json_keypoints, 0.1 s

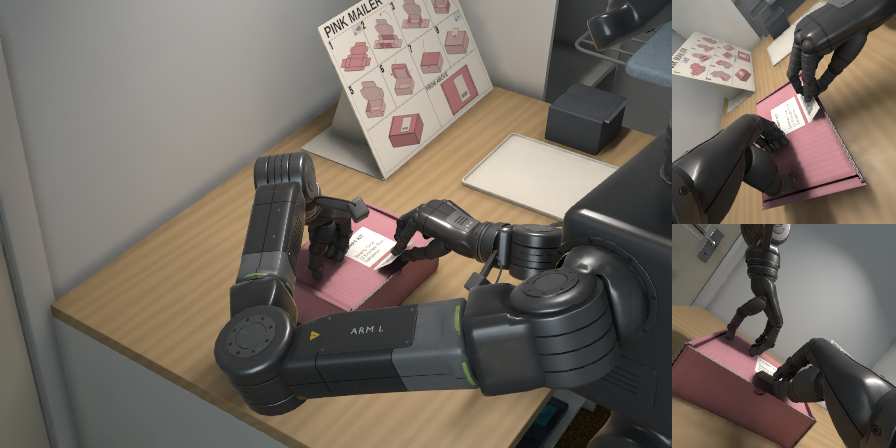R 433 -37 98, 64 5 -77, 77 6 64, 0, tips 15 39 126, 24 52 126, 6 53 126, -9 40 66, -21 39 60. L 507 53 88, -1 6 -100, -24 97 6, 42, tips 15 -18 124, 21 -75 125, 4 -75 125, -12 -76 121, -27 -78 109. Base. Camera -302 944 1044, 54 -60 -59, -75 -67 0
{"right": {"points": [356.5, -43.2, 190.4, 425.7, -38.0, 91.9, 441.0, -36.9, 104.7], "thumb": [15.1, 39.3, 125.7], "index": [23.9, 52.1, 126.3], "middle": [5.9, 53.1, 125.9], "ring": [-9.5, 40.2, 65.7], "little": [-21.4, 39.2, 59.7]}, "left": {"points": [508.1, 46.1, 207.9, 499.5, 83.3, 90.0, 514.4, 23.3, 86.2], "thumb": [14.5, -17.8, 124.5], "index": [20.8, -74.5, 125.5], "middle": [4.1, -74.9, 125.0], "ring": [-12.1, -76.0, 121.3], "little": [-27.3, -77.6, 108.9]}, "base": [0.0, 0.0, 0.000]}

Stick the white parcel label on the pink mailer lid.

{"right": {"points": [359.5, -42.8, 192.1, 428.5, -37.7, 93.6, 443.9, -36.6, 106.4], "thumb": [16.6, 55.9, 119.1], "index": [21.4, 43.1, 122.7], "middle": [5.9, 49.2, 122.3], "ring": [-10.0, 40.2, 63.2], "little": [-20.9, 39.3, 57.2]}, "left": {"points": [507.7, 45.4, 199.3, 497.9, 85.3, 82.3, 512.8, 24.4, 77.2], "thumb": [14.7, -18.0, 124.5], "index": [21.6, -76.3, 126.3], "middle": [3.8, -75.6, 125.5], "ring": [-12.2, -75.9, 121.1], "little": [-27.1, -78.4, 108.8]}}
